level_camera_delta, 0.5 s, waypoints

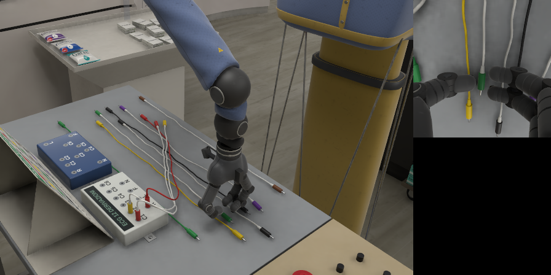R 74 812 925, 0 100 1, 77 0 64, 16, tips 0 -20 159, 15 18 160, -15 19 160. Base. Camera 836, 2 54 84, 100 -3 0

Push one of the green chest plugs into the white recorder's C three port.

R499524502500499500499t500501500i500500500m500500500 B500500500
